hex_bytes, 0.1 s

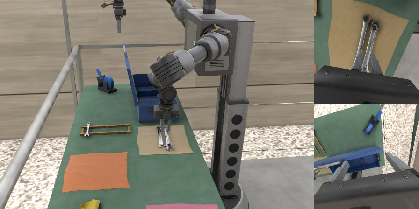R -228 367 1919, 0 100 0, -12 0 99, 110. L 40 724 1320, -1 99 14, 100 0 9, 21. Base. Camera 786, 0 41 91, 100 0 0

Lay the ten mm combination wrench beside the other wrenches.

8008008008008008000008117437F680180281CC36800800800
